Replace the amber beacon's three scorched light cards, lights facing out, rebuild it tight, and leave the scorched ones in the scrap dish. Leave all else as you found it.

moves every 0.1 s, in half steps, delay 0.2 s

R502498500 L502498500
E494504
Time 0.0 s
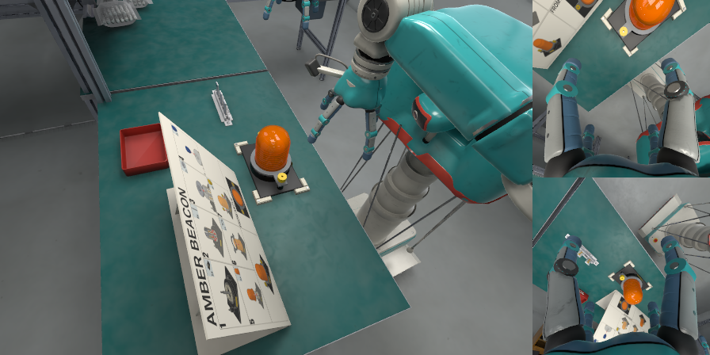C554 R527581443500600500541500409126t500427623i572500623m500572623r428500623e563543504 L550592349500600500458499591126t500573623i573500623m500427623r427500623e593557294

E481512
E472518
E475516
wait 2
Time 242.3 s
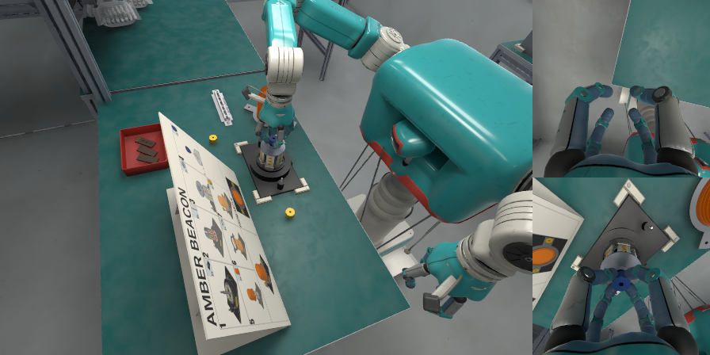C554 R519634379500600500598500521019t500484622i516500622m500516622r483500622e523577451 L582618283500600500402500519036t500525623i525500623m500475623r475500623e641583246

hold
hold
R502496500500506502500
R502496500500516502500t500511494i485499492m500483491r515499492
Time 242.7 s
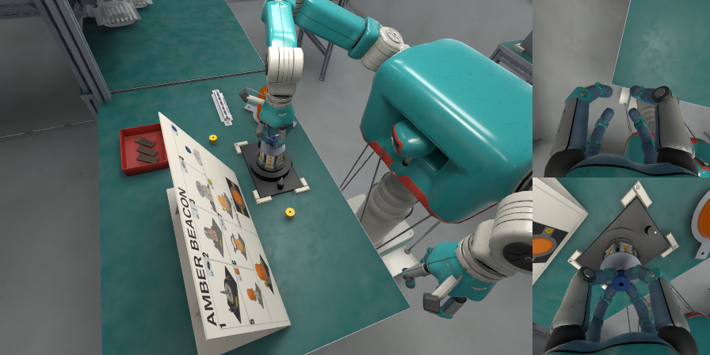C554 R519634379500600500593500537019t500484622i516500622m500516622r483500621e523577451 L582618283500600500402500519036t500525623i525500623m500475623r475500623e641583246

R502496500500534500500t500513493i482499490m500480489r518499491
R502496500500548500500
R502496500500556500500t500513493i481499490
R502496500498558500500i481499490
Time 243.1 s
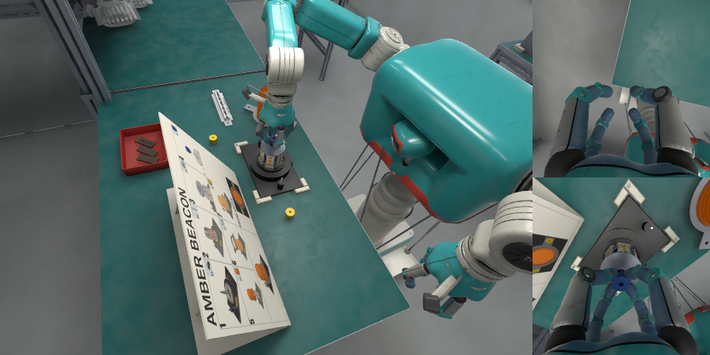C554 R519634379500600500599500515018t500484622i515500622m500515622r484500621e523576451 L582618283500600500402500519036t500525623i525500623m500475623r475500623e641583246

R502496500498562500500i481499490
R502496500500562500500
R502496500500540500500
hold
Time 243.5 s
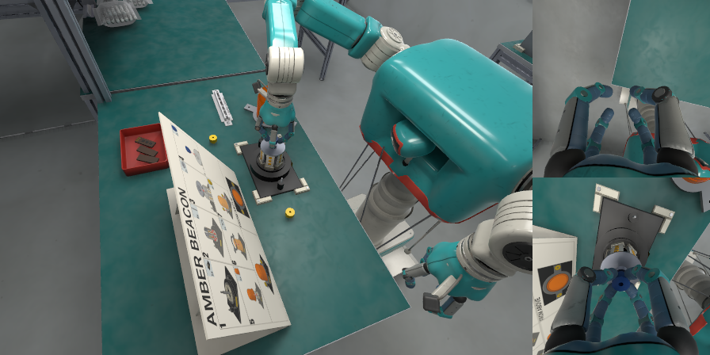C554 R519634379500600500596500473018t500484622i515500622m500515622r484500622e524575451 L582618283500600500402500519036t500525623i525500623m500475623r475500623e641583246

hold
Rt500510495i486499493m500485492r514499493
Rt500504498i495500498m500495498r505500498
R502494500t500499500i501500500m500501500r499500500
Rt500498500i502500500m500502500r498500500
Rt500497500i503500500m500503500r497500500
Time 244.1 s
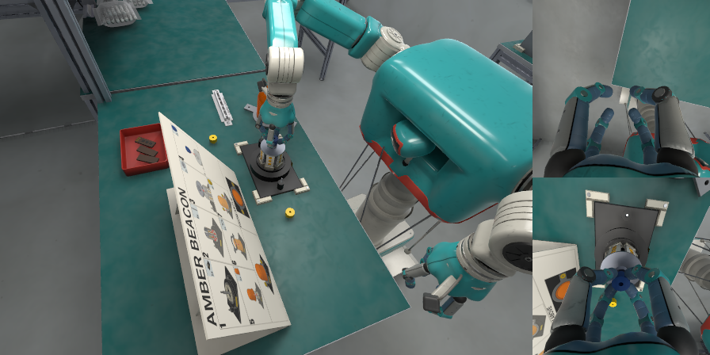C554 R519634379500600500594500467019t500483622i516500622m500516622r483500622e524575451 L582618283500600500402500519036t500525623i525500623m500475623r475500623e641583246

Rt500496500i503500500m500504500r496500500
Rt500487500i514500500m500513500r487500501
Rt500480501i521500501m500521501r479500501
Rt500474501i527500501m500527501r473500501
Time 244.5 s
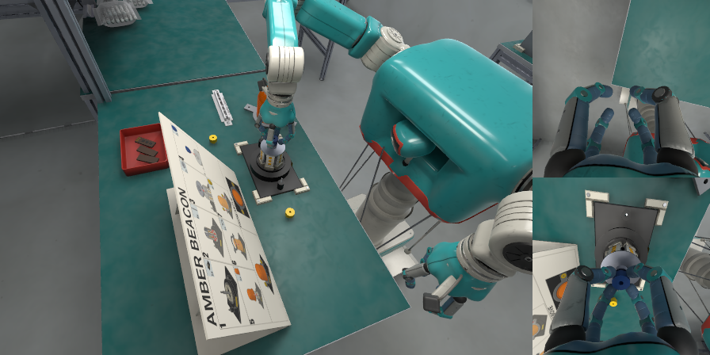C554 R519633379500600500594500466028t500479622i520500623m500520622r480500622e524574451 L582618283500600500402500519036t500525623i525500623m500475623r475500623e641583246

Rt500473500i528500500m500529500r471500500
Rt500476500i526500500m500526500r474500500
Ri518500499m500518499
hold
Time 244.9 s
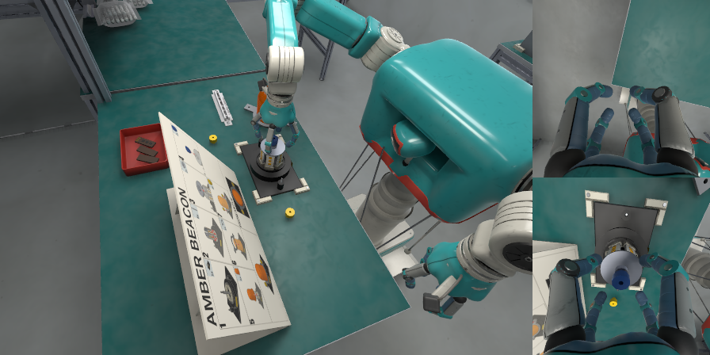C554 R519633379500600500594500466087t500449624i549500624m500549624r450500624e524574451 L582618283500600500402500519036t500525623i525500623m500475623r475500623e641583246

hold
hold
hold
hold
